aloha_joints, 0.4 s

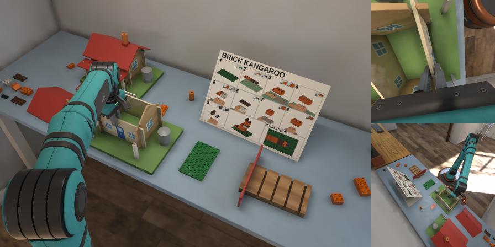R joints -39 3 106 0 70 -61, 539 384 107, 0 0 -100, -99 -16 0, 11. Base. Camera 51 -311 977, 54 41 -74, 60 -80 0
[-0.676, 0.053, 1.855, 0.001, 1.227, -1.056, 0.10, 0.000, 0.000, 0.000]

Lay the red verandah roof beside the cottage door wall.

[-0.677, 0.046, 1.837, 0.001, 1.252, -1.056, 0.20, 0.000, 0.000, 0.000]
